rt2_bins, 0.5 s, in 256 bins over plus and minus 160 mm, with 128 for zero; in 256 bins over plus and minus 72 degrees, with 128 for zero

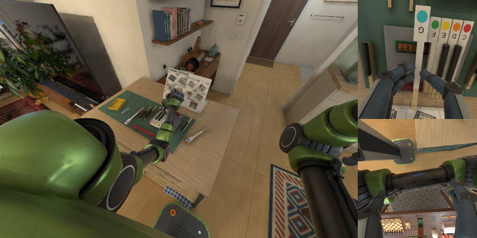R 270 -206 1447, 0 0 -100, 100 0 0, 126, tips 0 -75 146, 12 74 147, -12 74 147. L 622 432 984, 1 3 -100, -1 100 3, 8, tips 0 13 145, 12 -11 147, -12 -11 147. Base. Head 30 48. Camera 104 40 1663, 58 33 -75, 50 -87 0

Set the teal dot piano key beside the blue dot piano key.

0 128 128 128 128 128 128 0 128 128 128 128 128 128 128 128 128 119 56 133 126 128 114 255 128 128 128 128 128 128 128 128 128 128 128 128 128 128
